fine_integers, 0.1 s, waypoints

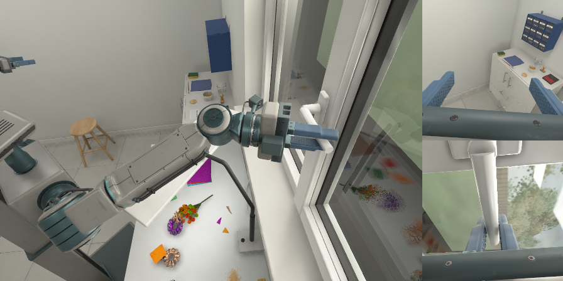R 490 -899 1548, 42 -91 -3, 3 -2 100, 17. L 324 517 1461, 94 20 -29, 21 -98 0, 110. Camera 149 -966 1849, 49 54 -68, 66 -74 -11
49039,-89885,154783,15684,3585,3240,1679,32378,51689,146063,-24164,-2488,-17886,11000

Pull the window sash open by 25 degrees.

48672,-89426,156382,15358,3535,3272,0,32403,51777,146194,-24185,-2524,-17923,11000
